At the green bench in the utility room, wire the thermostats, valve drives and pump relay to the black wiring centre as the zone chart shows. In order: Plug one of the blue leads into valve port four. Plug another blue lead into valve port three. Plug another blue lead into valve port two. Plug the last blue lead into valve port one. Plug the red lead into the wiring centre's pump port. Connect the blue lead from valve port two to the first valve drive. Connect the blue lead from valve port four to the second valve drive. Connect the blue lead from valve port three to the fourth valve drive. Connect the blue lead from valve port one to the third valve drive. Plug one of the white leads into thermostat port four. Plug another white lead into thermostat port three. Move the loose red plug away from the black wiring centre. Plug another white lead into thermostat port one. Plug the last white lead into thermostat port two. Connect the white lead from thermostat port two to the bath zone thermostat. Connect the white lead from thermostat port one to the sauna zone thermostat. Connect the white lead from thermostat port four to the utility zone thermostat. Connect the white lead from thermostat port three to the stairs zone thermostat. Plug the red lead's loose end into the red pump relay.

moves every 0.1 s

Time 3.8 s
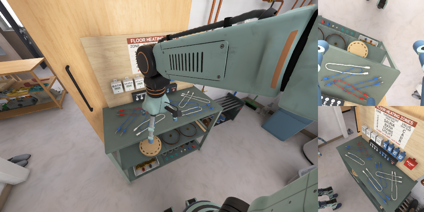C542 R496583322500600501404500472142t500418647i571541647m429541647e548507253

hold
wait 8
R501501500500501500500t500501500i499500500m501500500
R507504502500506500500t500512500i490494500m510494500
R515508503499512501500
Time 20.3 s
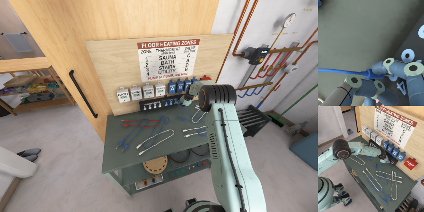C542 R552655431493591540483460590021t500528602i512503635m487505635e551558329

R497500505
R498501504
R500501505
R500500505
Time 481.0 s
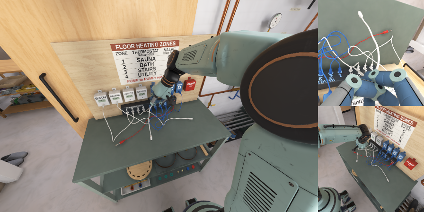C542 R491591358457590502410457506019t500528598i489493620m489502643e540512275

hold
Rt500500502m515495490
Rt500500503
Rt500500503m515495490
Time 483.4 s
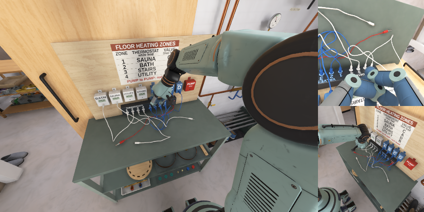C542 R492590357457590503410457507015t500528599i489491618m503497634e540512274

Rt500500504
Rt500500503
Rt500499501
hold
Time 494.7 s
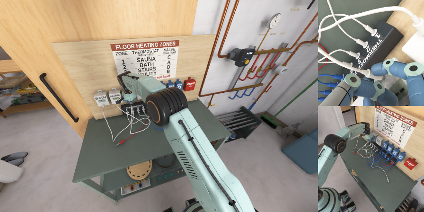C542 R446623405486593535466462586019t500528600i511503633m488502633e504552313

R499501504
R500501505
R500500505
R499499505
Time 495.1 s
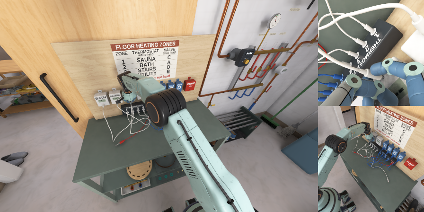C542 R446624406486593535466463586018t500528600i511502633m488501633e503554314

hold
hold
R500500502
hold
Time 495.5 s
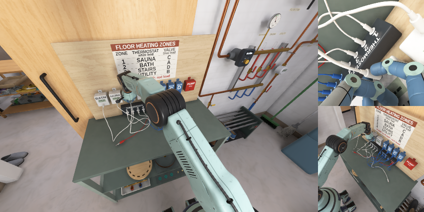C542 R446623407486593535466462586018t500528600i511502633m488500633e503555314

Rt500500501i508505503m492505503
Rt500500502i511508505m490509505
Ri511511507m489513507
Rt500499497i511509506m488512506
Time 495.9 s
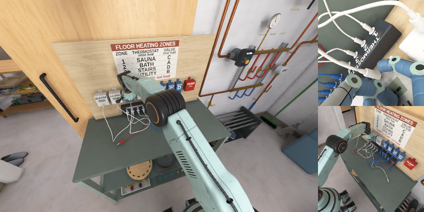C542 R445623407486593535466462586031t500528602i521510638m481506637e503555314

Ri505504505m489515506
Rm490516505
Rt500501500i500499502m491518505
Rt500501501m492519504
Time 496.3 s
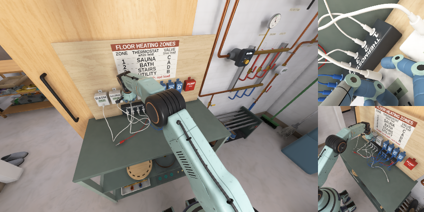C542 R445624406487593535467462586037t500528599i525512642m477509640e503554314

Rt500501502m492519504
Rt500500502
Rt500500502
Rt500500502m492518503
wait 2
R502498501500500500500m492517503
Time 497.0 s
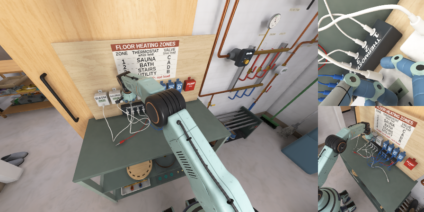C542 R446624406487593535467462587038t500528602i524512642m477511642e503554314

R503497497500502500500
R504496495500502500500m492514503
R504496493499503500500m494506502
R503496491499503500500m499494500
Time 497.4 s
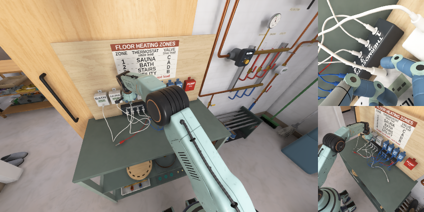C542 R447622403488593536472462588047t500528602i524512642m469524645e504550311

R503497490500503500500i499500501m505487499
R502498494500502500500i498500502m507490500
R501499498i497500503m508495501
Rm506498502
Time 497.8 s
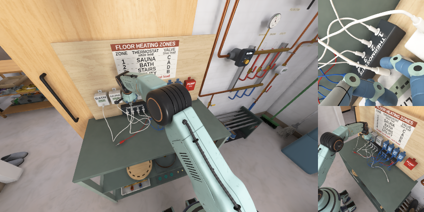C542 R448621401489593536474462589039t500528602i523512645m475513645e505547309

Ri498500502
Ri493497501m507497501
Ri492496501m509496500
Ri491495500m509495499
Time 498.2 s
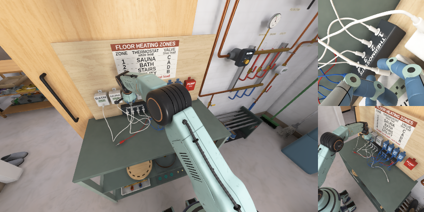C542 R448621401489593536474462589031t500528602i518510646m481511647e505547310

Ri490494498m510494498
Ri489494496m510494497
Ri489494495m511494496
Ri488494495m510494496
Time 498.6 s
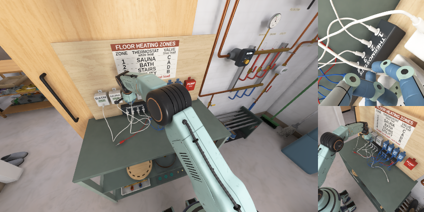C542 R448621401489593536474462589016t500528602i509504645m491504645e505547309

Ri488494494m511494495
Rm511495495
Ri488496494
hold
hold
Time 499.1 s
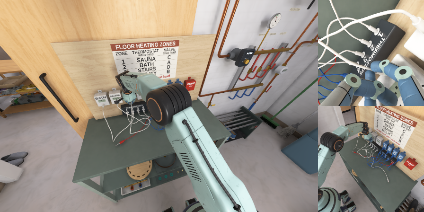C542 R448621401489593536474462589015t500528602i509503645m492503645e505547309

R500499499
R499498500
R499497502
R499497503
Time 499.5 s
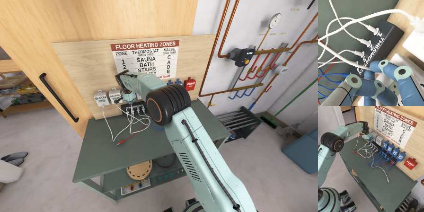C542 R447620402489593536474462589014t500528602i508501645m491501645e505548310

R498498503
R497501504
R497502505
R498503507
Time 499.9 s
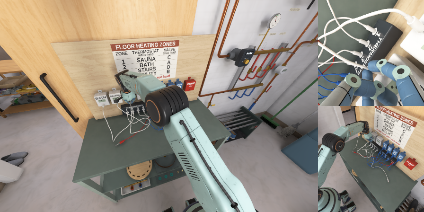C542 R447621403489593536474463589014t500528602i508498644m491498644e504550311

R500502508
R501501508
R500500509i489505496m510505497
R499498509t500500498i489506497m509506498
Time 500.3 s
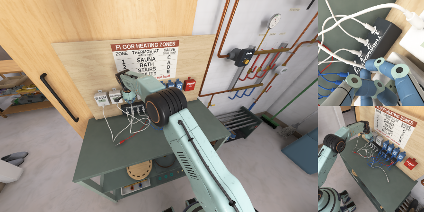C542 R447621405489593535474463589017t500528602i508493642m492493643e503552313

R498498510t500499497i490508498
R496499510i490509499m508508499
R495501510t500500499i491510500
R495502509
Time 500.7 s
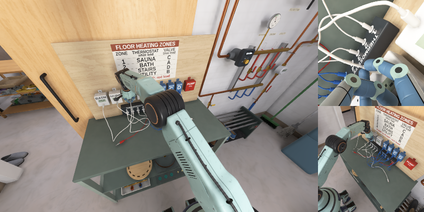C542 R446620407489593535474463589018t500528600i508491642m491491642e502555314

R497503508
R498504508t500500501
R499503508t500500502
R500502508t500500503
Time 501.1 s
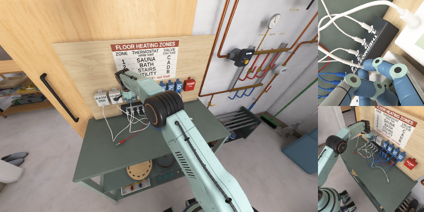C542 R445620407489593535474463589019t500528601i507491641m491490642e502556315

hold
Rt500500498
hold
hold
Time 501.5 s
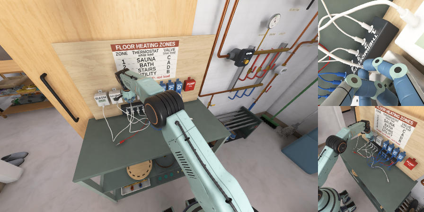C542 R446620407489593535474463589020t500528600i508490641m491490641e502556315

hold
R501502502
R503502497
R503502493
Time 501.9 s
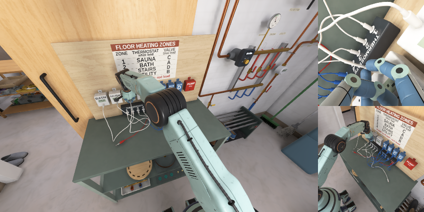C542 R446620405489593536474463589016t500528600i508494643m492495643e503553313

R503501491t500500502
R503501494t500500503i490502497m509501497
Ri489497495m509497495
Rt500500498m509495494
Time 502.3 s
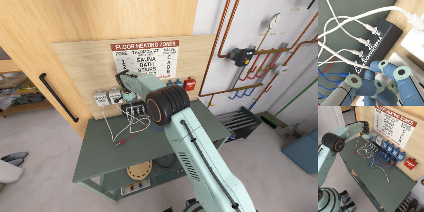C542 R447620403489593536474462589014t500528602i508502646m492502645e505549311

Ri489495493
Ri507504500m493504500
Rm493505500
Ri507505500m494505500
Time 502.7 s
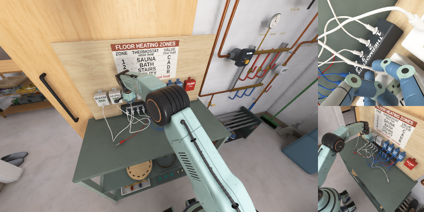C542 R447621403489593536474462589018t500528599i512504645m489503644e504549311

Rt500500501i507505499m493505499
Rt500500502i508506500m491506501
Rt500500502i507506501m492506502
Rt500500502i504504502
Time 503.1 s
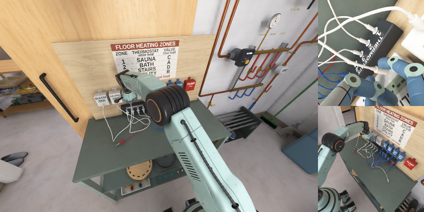C542 R447621403489593536474462589032t500528601i520510645m480510645e505549311

hold
hold
hold
R500492498500500499500
R501485495
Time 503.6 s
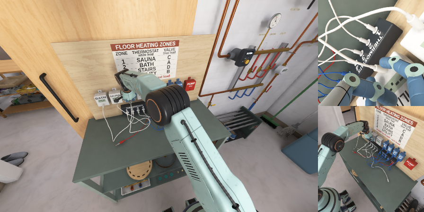C542 R447618402490593536474463589036t500528602i522512647m478512646e504549310

R503480488
R506480480
R509482471
R511486467
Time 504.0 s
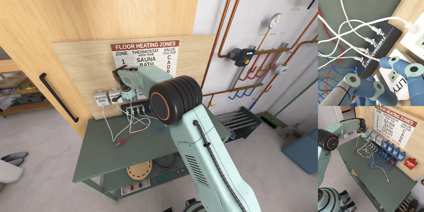C542 R450611392490593536474462589036t500528602i522512647m478512646e508538303

R509490471
R506493479
R503497490
hold
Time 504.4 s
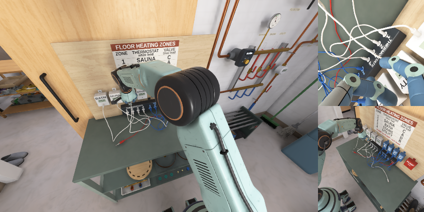C542 R452608385490593536474462589036t500528602i522512647m478512646e512530297

hold
R500500500
R501500499500501500500t500490512i498499491m502499492
R508501497500503500500t500463527i498499487m502499487
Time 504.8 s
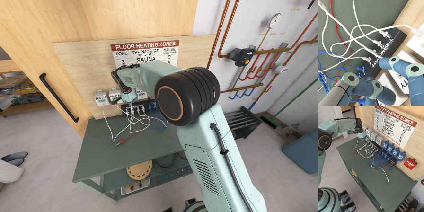C542 R453608384490593536475463589029t500523609i519511642m480511642e512530296

R517502494500507500500t500457526i499500488
R531503491499512500500t500465517
R541504488499516500500t500480507
R547505485499518500500t500490504i500500499
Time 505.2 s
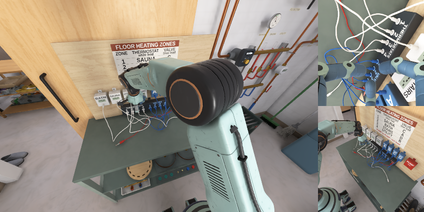C542 R467610380496593537492463593026t500481632i519511633m481511633e518525292

R550506484499519499500t500495501
R551506485499520499500t500497501
R550506485498520500500t500499500
R550506485498520500500
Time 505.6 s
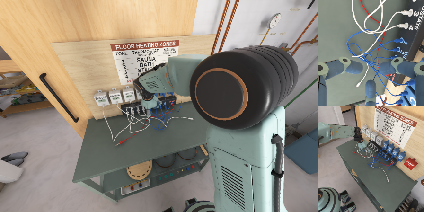C542 R490613373506594535520465591029t500477633i519511633m481511633e527518285

R550506485499520499500t500501499
R551508487499521499500
R551510490498521500500
R551514495498521500500
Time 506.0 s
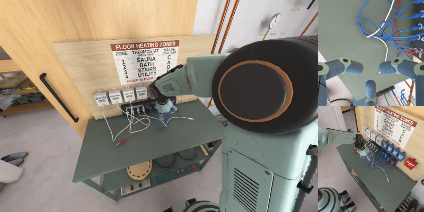C542 R512617368516594529547467582028t500478633i519511633m481511633e534515281

R550518500499521499500
R548522506499520499500
R546524510499520500500
R546526511499520500500
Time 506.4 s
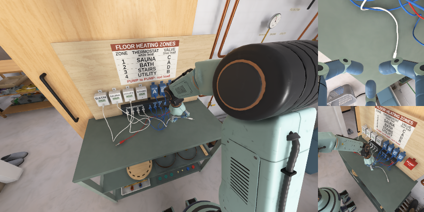C542 R534626370523595521570468564028t500478633i519511633m481511633e537517286

R546526511500519500500
R546526511500520500500
R546525512500520500500
R545525512500519500500
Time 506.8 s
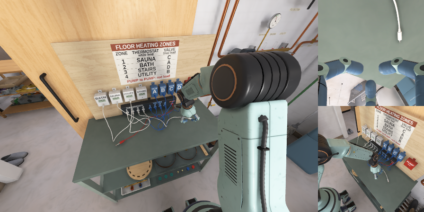C542 R554638374528595513586469541028t500478633i519511633m481511633e541523298

R545526512500520501500
R544527515500522501500
R538528521500523500500
R520527533500524500500
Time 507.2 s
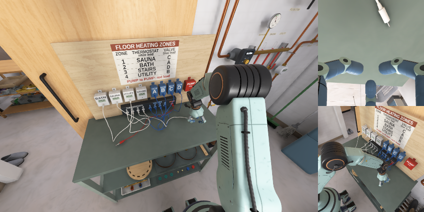C542 R570648380529596504595471514028t500478633i519511633m481511633e547533311

R502526543500524500500
R487522546501522500500
R481517542501518500500
R482511532501513501500
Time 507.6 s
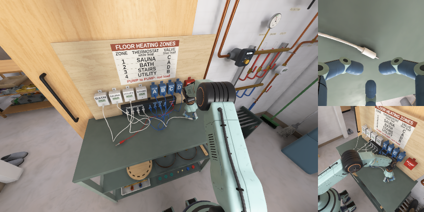C542 R566658400527596494594472481028t500478633i519511633m481511633e547554327

R488508521501508501500
R494504511501504500500
hold
hold
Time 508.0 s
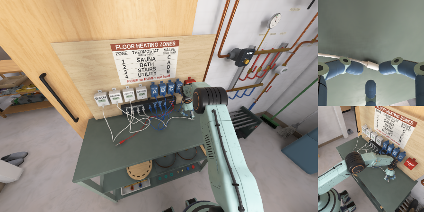C542 R564660404527596493593472475028t500478633i519511633m480511633e546561331

hold
Rt500509506
Rt500511503
Rt500518494
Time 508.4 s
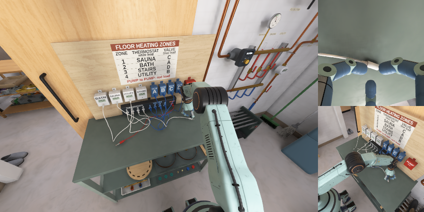C542 R564660404527596493593472475022t500487636i519511633m480511633e546561331

Rt500520490
Rt500519489
Rt500517487
Rt500516485
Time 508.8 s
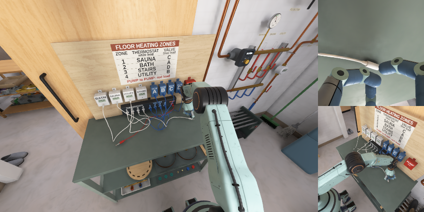C542 R564659404527596493593472475021t500510621i519511633m480511633e546561331

Rt500515484
Rt500513484
Rt500510487
hold
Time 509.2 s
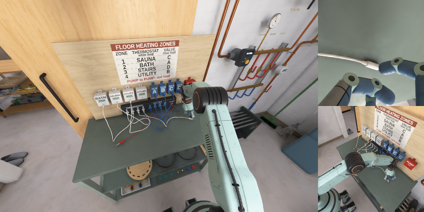C542 R564659404527596493593472475031t500526603i519511633m480511633e546561331

hold
R500506498500502500500
R501513496500503500500t500501500
R501516496500502500500t500501501
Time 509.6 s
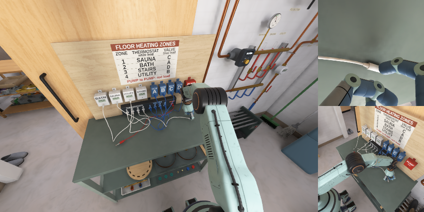C542 R564663403527596492592472473032t500528601i519511633m480511633e546562331

R500514498500501500500t500501502
R500512499
R500510500
R500506500
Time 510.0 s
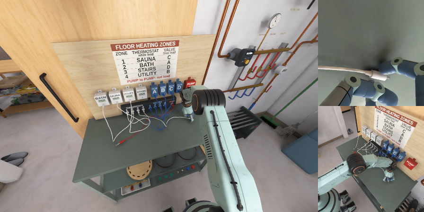C542 R564668403526596492592472472033t500529603i519511633m480511633e546565332

hold
hold
hold
Ri493496502m507497502
Ri492495500m508496500
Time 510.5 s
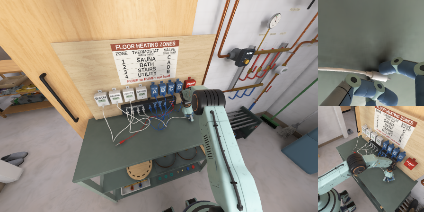C542 R564668403526596492592472472032t500529603i518511633m481510634e546565332

Ri491495499m509495499
Ri491494497m510494497
Ri490494496m510494495
Ri490495495m510494494
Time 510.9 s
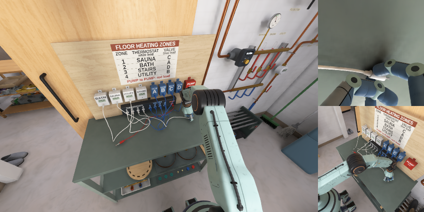C542 R564668403526596492592472472021t500529603i512506633m488506634e546565332

Rt500499498m510496493
Rt500499497m511498494
hold
hold
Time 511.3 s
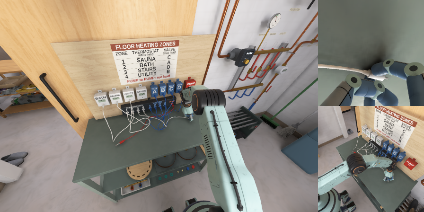C542 R564668403526596492592472472019t500528600i511503633m488503633e546565332

R500496500
R500490500
R500486500
R500485500
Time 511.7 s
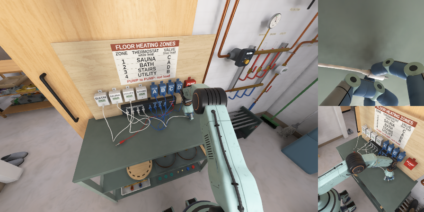C542 R564664403526596492592472472018t500528600i511503633m489503633e546562331

R500485500
R500487500
R500493500
hold
